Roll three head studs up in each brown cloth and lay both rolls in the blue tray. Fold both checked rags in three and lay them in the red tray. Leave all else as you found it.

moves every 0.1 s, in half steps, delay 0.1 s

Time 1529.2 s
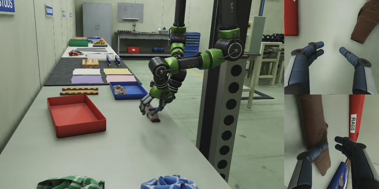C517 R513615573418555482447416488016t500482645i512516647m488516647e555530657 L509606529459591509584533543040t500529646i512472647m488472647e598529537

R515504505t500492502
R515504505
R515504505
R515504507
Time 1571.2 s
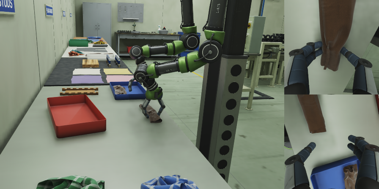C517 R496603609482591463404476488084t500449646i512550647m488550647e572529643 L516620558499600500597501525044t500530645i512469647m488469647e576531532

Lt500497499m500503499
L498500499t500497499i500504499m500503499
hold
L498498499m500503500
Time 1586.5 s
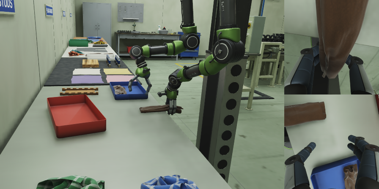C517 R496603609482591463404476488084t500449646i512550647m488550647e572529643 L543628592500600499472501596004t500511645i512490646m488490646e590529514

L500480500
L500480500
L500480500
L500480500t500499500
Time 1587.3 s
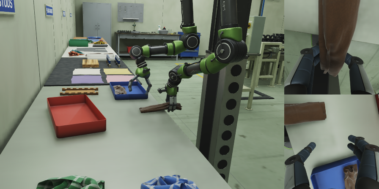C517 R496603609482591463404476488084t500449646i512550647m488550647e572529643 L542623592500600499472501596006t500512646i512489647m488490647e592528512

L502494501
hold
hold
hold
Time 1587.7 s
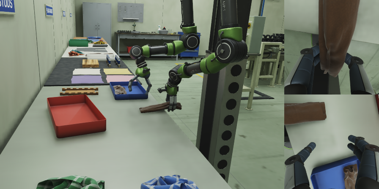C517 R496603609482591463404476488084t500449646i512550647m488550647e572529643 L542623592500600499472501596006t500512646i512489647m488490647e592528512

hold
L500494500
L500490500502500501500
L500486500
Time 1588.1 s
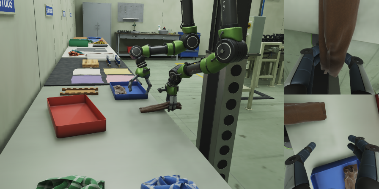C517 R496603609482591463404476488084t500449646i512550647m488550647e572529643 L542622592501600499472501596006t500512646i512489647m488490647e592528512

L501484498
L501486492501506503500
L504488482499514502500
L508490469499522504500
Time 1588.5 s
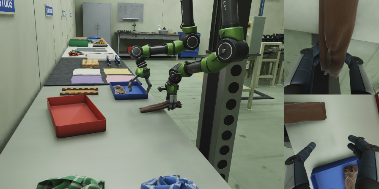C517 R496603609482591463404476488084t500449646i512550647m488550647e572529643 L542621591500600500473500596006t500512646i512489647m488490647e593528511

L511492459499526504500
L511494455501528504500
L509496454500528506500
L504496455500528506500
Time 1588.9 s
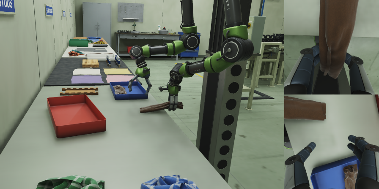C517 R496603609482591463404476488084t500449646i512550647m488550647e572529643 L543620585498600500486500599006t500512646i512489647m488490647e597526509

L504496455499528508500
L502496456499528508500
L502496456499528508500
L500498456499528508500
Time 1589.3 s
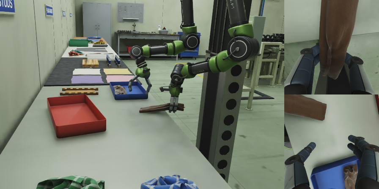C517 R496603609482591463404476488084t500449646i512550647m488550647e572529643 L544620577494600501503500600006t500512646i512489647m488490647e604524508

L499498458499528508500
L497498459499530510500
L495496458499530510500
L490496459501532511500
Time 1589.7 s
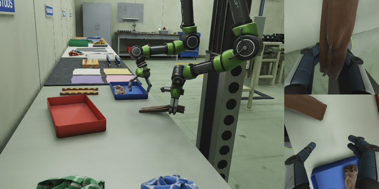C517 R496603609482591463404476488084t500449646i512550647m488550647e572529643 L543620570489599502519500598006t500512646i512489647m488490647e610523511

L488496460501532509500
L488496460501532509500
L487496462501530509500
L485498461501530509500
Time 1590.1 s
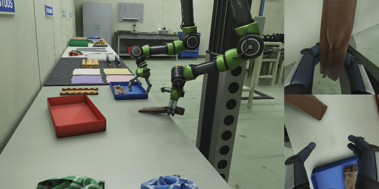C517 R496603609482591463404476488084t500449646i512550647m488550647e572529643 L541619565485599504533501594006t500512646i512489647m488490647e613523516

L483498463501530511500
L481498462501530511500
L480496464503530511500
L478496465503530509500
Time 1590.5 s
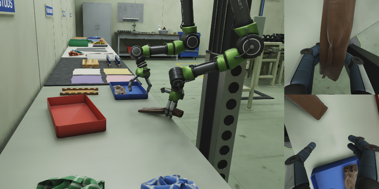C517 R496603609482591463404476488084t500449646i512550647m488550647e572529643 L538619559481598508548502588006t500512646i512488647m488490647e615523524

L477496467503532509500
L477498467503532509500
L477498467504532508500
L473498468504530508500
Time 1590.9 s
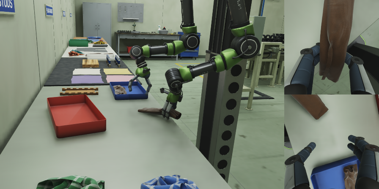C517 R496603609482591463404476488084t500449646i512550647m488550647e572529643 L534619553477596514563503577006t500512646i512488648m488490647e612525532

L472496470504530508500
L471496472504530508500
L469496473504530508500
L469496473506530508500
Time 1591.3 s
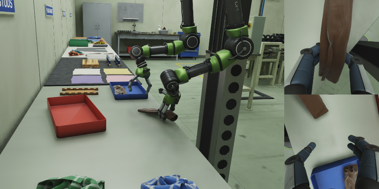C517 R496603609482591463404476488084t500449646i512550647m488550647e572529643 L530619549476595520574504567006t500512646i512488648m488490647e608526535

L468498475506530508500
L468496477506532508500
L467496479506532508500
L466496480508532507500
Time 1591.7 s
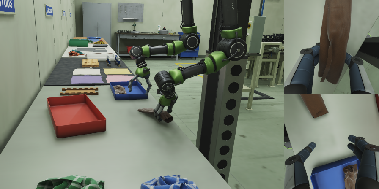C517 R496603609482591463404476488084t500449646i512550647m488550647e572529643 L525619546476593527584506555006t500512646i512488648m488490647e601528536

L466498482508530507500
L465496484509530505500
L463496484506530506500
L463496486507532504500
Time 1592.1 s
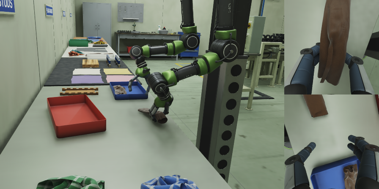C517 R496603609482591463404476488084t500449646i512550647m488550647e572529643 L520619543478591535591507540006t500512646i512488648m488490647e593530535

L464496488507530504500
L468498489507526504500
L475496492505522504500
L485496495
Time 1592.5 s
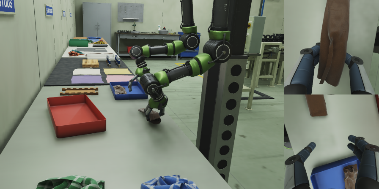C517 R496603609482591463404476488084t500449646i512550647m488550647e572529643 L514619541481589541596508526006t500512646i512488648m488490647e584531533

hold
hold
hold
hold
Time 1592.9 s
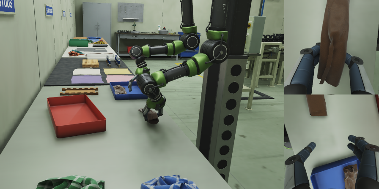C517 R496603609482591463404476488084t500449646i512550647m488550647e572529643 L512619541483589543597509522006t500512646i512488648m488490647e581531533

hold
R504500489501500498500
R508502475503498499500
R514504456503496497500
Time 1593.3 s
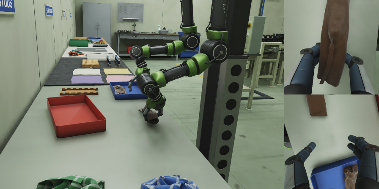C517 R496603608482591463404476487084t500449646i512550647m488550647e571529643 L512619541483589543597509522006t500512646i512488648m488490647e581531533

R519506441504494495500
R523506432504494493500
R523508430504494493500
R523508430504494493500
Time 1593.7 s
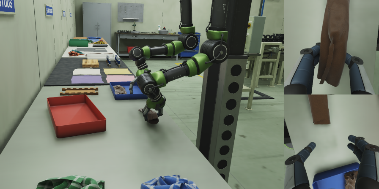C517 R499605598486593466403480484084t500449646i512550647m488550647e568530645 L512619541483589543597509522006t500512646i512488648m488490647e581531533

R522508434504494493500
R522510434504494493500
R520510433503494492500
R520512433503496492500
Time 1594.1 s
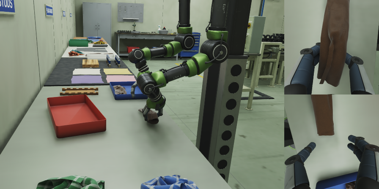C517 R502606588491594468403484480084t500449646i512550647m488550647e562531645 L512619541483589543597509522006t500512646i512488648m488490647e581531533

R520512433503496492500
R519514435505498491500
R519516437505498491500
R516518444505498491500
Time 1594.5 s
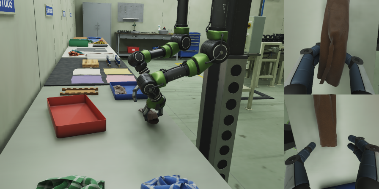C517 R504608579495595470403488479084t500449646i512550647m488550647e558531643 L512619541483589543597509522006t500512646i512488648m488490647e581531533

R514518450503498492500
R512522458503498492500
R509524465503498491500
R508528471503498491500
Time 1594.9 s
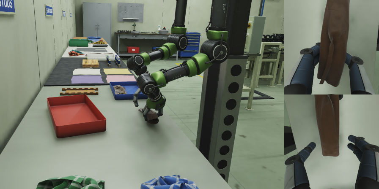C517 R506612571499596472403493478084t500449646i512550647m488550647e552531638 L512619541483589543597509522006t500512646i512488648m488490647e581531533

R508530477505498491500
R506530483505500491500
R506528487504500493500
R503524491502500494500
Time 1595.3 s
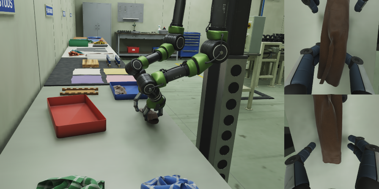C517 R507617567505597475403499477084t500449646i512550647m488550647e546531632 L512619541483589543597509522006t500512646i512488648m488490647e581531533

R504520495
R501516496
R503512499
hold
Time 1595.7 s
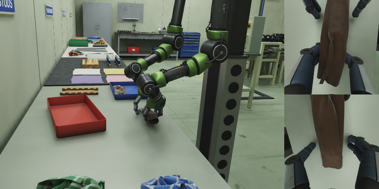C517 R508620566506597475403500477084t500449646i512550647m488550647e544530631 L512619541483589543597509522006t500512646i512488648m488490647e581531533

hold
hold
Rm500501500
hold
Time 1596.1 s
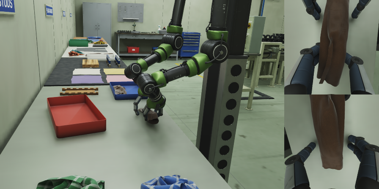C517 R508620566506597475403500477084t500449646i512550647m488550646e544530630 L512619541483589543597509522006t500512646i512488648m488490647e581531533

hold
Rt500507500i500492500m500492500
Rt500511500i500489500m500488500
Rt500511500i500489500m500488500
R501500503t500511500i500488500m500488501
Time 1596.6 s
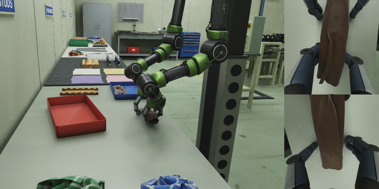C517 R507620566506597475403500477066t500458646i512541647m488542646e544530630 L512619541483589543597509522006t500512646i512488648m488490647e581531533

Rt500512500i500488500m500488501
Rt500512500i500488500m500488500
Rt500506500i500494500m500489500
Rt500505500i500495500m500494500
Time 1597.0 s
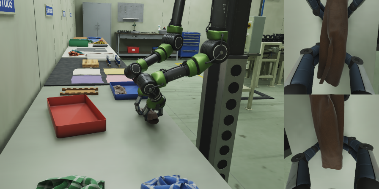C517 R507620566506597475403500477044t500469646i512529647m488533647e544530630 L512619541483589543597509522006t500512646i512488648m488490647e581531533

Rm500495500
Rt500510497i500493498m500494498
Rt500517494i500488496m500488497
Rt500515495i500488497
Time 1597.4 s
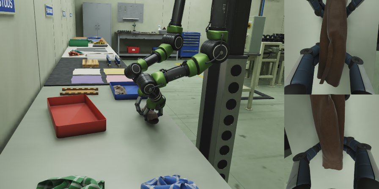C517 R507620566506597475403500477034t500475645i512526646m488527646e544530630 L512619541483589543597509522006t500512646i512488648m488490647e581531533

Rt500507498i500492498m500495499 L502498501
Rt500500501i500497500m500500501
Rt500496503i500500501m500503502
R500498500
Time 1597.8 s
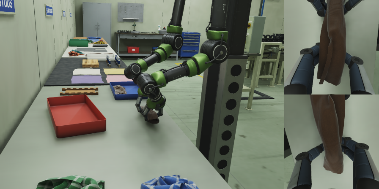C517 R507620566506597475403500477020t500482643i512519646m488520645e544530630 L512619541483589543597509522006t500512646i512488648m488490647e581531533

hold
Rm500501501
hold
R499498502m500502501
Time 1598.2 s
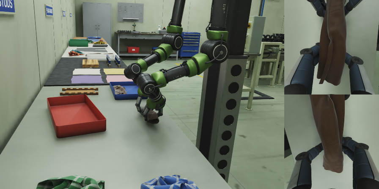C517 R507620566506597475403500477024t500480645i512521646m488520645e543530630 L512619541483589543597509522006t500512646i512488648m488490647e581531533

hold
R500498500t500501500
R500498500t500500501
Ri500499500
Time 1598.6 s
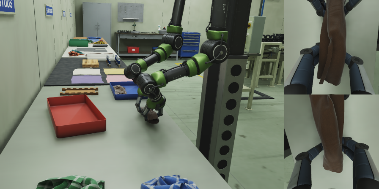C517 R507620566506597475403500477025t500479646i512521646m488521646e543530630 L512619541483589543597509522006t500512646i512488648m488490647e581531533

Rt500501500
Ri500498500
hold
hold
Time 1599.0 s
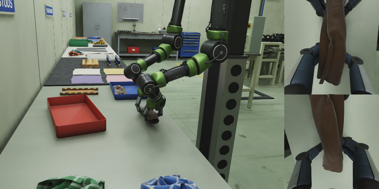C517 R507620566506597475403500477026t500478646i512521647m488521646e543530630 L512619541483589543597509522006t500512646i512488648m488490647e581531533

hold
hold
hold
hold
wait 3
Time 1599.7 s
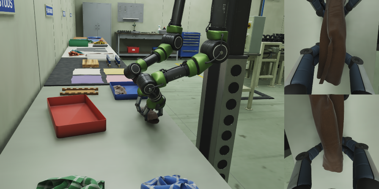C517 R507620566506597475403500477026t500478646i512521647m488521646e543530630 L512619541483589543597509522006t500512646i512488648m488490647e581531533

R501498503
hold
hold
hold
hold
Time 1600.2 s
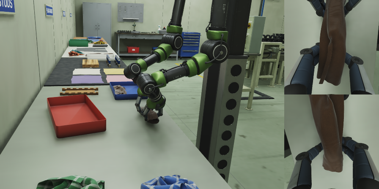C517 R507620566506597475403500477026t500479646i512521647m488522646e543530630 L512619541483589543597509522006t500512646i512488648m488490647e581531533

L502498501501496498500
L502500501499492496500
L502500501497490495500
L502500501498488493500
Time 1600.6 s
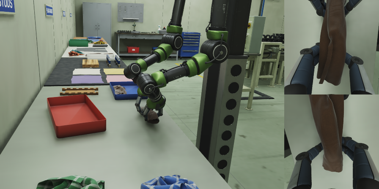C517 R507620566506597475403500477026t500479646i512521647m488522646e543530630 L512619541483589543597508523006t500512646i512488648m488490647e581531533

L501500503496488492500
L501502503498488493500
hold
hold
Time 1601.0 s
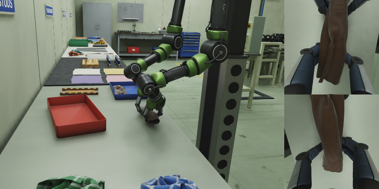C517 R507620566506597475403500477026t500479646i512521647m488522646e543530630 L512619541483590540596504529006t500512646i512488648m488490647e580531533

hold
hold
hold
hold
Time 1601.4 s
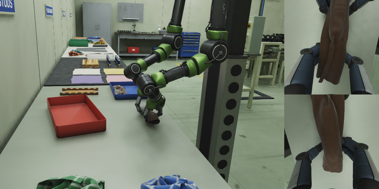C517 R507620566506597475403500477026t500479646i512521647m488522646e543530630 L512620541484590540595504531006t500512646i512488648m488490646e580531532

hold
R501490503508514501500t500506497i500494498m500497499 L501496503501508504500
R501484503514528502500t500514495i500488497m500491498 L501494504503518509500
R502480507520538502500t500520492i500483494m500486496 L499492508504524512500
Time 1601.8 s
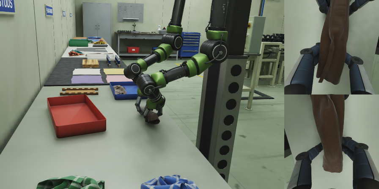C517 R507620566506597476402500478025t500479646i512521647m488522646e544530630 L512620541483590540595504531006t500512646i512488648m488490646e580531532

R501480511518542502500t500510496i500490497m500492498 L500492513504526514500
R500484513514534502500t500510497i500490497m500492498 L499492515503520511500
R500488513508522501500t500508497i500493498m500493498 L500490513501512509500
Rt500509497i500493498m500492498 L501490511499506508500
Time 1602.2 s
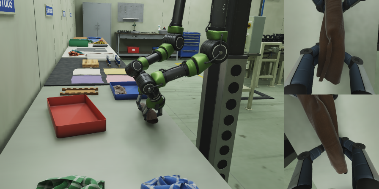C517 R507617568500599485400500500009t500488643i512511645m488516645e546531633 L512619543483588544598510518006t500512646i512488648m488490646e581531533

R500496506t500512495i500492497m500490497 L500488506
Rt500514494i500490496m500488496 L501490504
Rt500516493i500489495m500486495
Rt500516492i500488495m500485494 L503494503499500502500
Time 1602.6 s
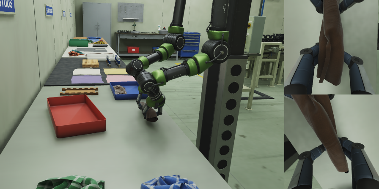C517 R506617569500599486400500502007t500489643i512510645m488516645e547531633 L511617543481588544598513516006t500512646i512487648m488490646e582531533

Rm500486495
Rt500512495i500491497m500489496
Rt500507498i500495499m500492498
Rt500503500i500498500m500496499
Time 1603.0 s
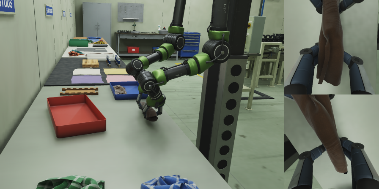C517 R507617569500599486400500502006t500490643i512510645m488515645e547531633 L512617544480588544598514516007t500512646i512486648m488490646e583531533

Rt500500501i500500501m500498500
hold
Rt500503499i500498499m500497499
Rt500505499i500497499m500495499
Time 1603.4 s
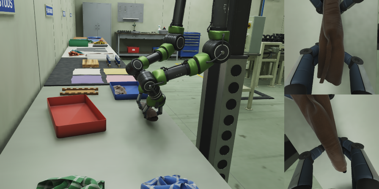C517 R506617569500599486400501503010t500487645i512512646m488516646e547531633 L512617544480588544598514516007t500512646i512486648m488490646e583531533

Rt500507498i500496498m500494498
Ri500495498
Rt500509497m500493498
Rt500509496i500494498
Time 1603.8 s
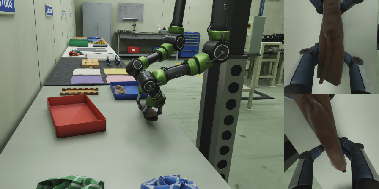C517 R506617569500599486400500503010t500487645i512511646m488516646e547531633 L512617544480588544598514516007t500512646i512486648m488490646e583531533

Rt500508497i500495498
Rt500503499i500500499m500497499
Rt500495501i500506501m500501500
Rt500493501i500508501m500503500
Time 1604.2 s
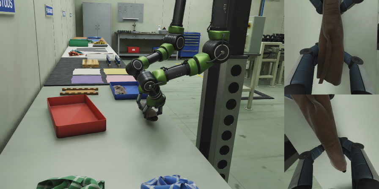C517 R506617569500599487400500503010t500487645i512511646m488516646e547531633 L512617544480588544598514516007t500512646i512486648m488490646e583531533

Rt500493500i500508501m500503500
Rt500495500i500504501m500502500
hold
hold
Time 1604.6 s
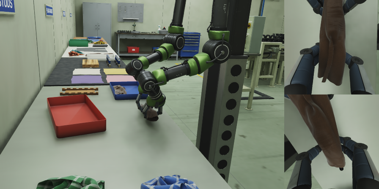C517 R506617569500599486400500503025t500478646i512519647m488521647e547531633 L512617544480588544598514516007t500512646i512487648m488490646e583531533

R502500501499500502500 L502500501
R502504501501500503500t500501499m500497499 L502502501
R502508501503498505500t500502500 L500504500
R502512501t500503499i500497499 L500504500
